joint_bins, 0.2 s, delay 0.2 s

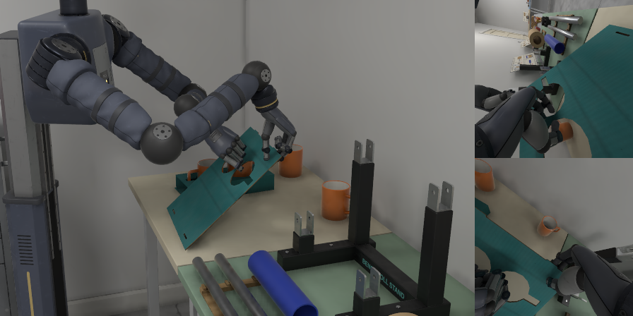R joints 59 23 -51 91 49 -95 28, 575 -92 1071, -26 -10 -96, 90 35 -28, 6, tips 15 37 125, 24 62 126, 6 56 126, -10 40 66, -21 39 60. L joints 47 23 -78 117 5 -76 8, 489 -15 1008, 61 28 -74, -42 91 0, 8, tips 17 -30 107, 18 -61 108, 6 -45 63, -10 -42 56, -22 -42 51. Torso joints 823. Base. Camera 645 -1746 1622, -9 94 -32, 100 10 0

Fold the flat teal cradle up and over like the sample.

128 128 128 128 128 128 128 0 130 149 118 126 117 124 127 117 122 128 128 126 128 128 126 128 128 128 128 128 128 128 119 128 135 136 128 122 137 128 128 132 128 128 128 129 129 131 128 128 128 128
